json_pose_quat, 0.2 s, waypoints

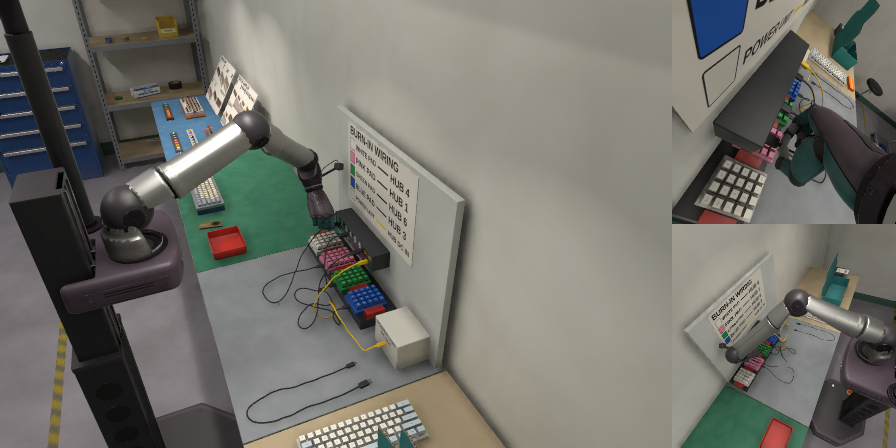R 624 174 963, 9 9 -99, -3 -100 -9, 0, tips 17 37 107, 19 51 109, 7 45 63, -11 43 56, -22 42 51. Base. Camera 150 -1076 1838, 31 78 -54, 92 -38 -2
{"arm": {"position": [0.624, 0.174, 0.963], "rotation": [0.044, -0.998, 0.015, -0.047], "gripper": 0.000, "thumb": [0.017, 0.037, 0.107], "index": [0.019, 0.051, 0.109], "middle": [0.007, 0.045, 0.063], "ring": [-0.011, 0.043, 0.056], "little": [-0.022, 0.042, 0.051]}, "base": [0.000, 0.000, 0.000]}

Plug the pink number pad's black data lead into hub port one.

{"arm": {"position": [0.623, 0.174, 0.963], "rotation": [0.045, -0.998, 0.015, -0.046], "thumb": [0.019, 0.042, 0.104], "index": [0.020, 0.049, 0.104], "middle": [0.006, 0.045, 0.066], "ring": [-0.010, 0.041, 0.059], "little": [-0.021, 0.040, 0.053]}}
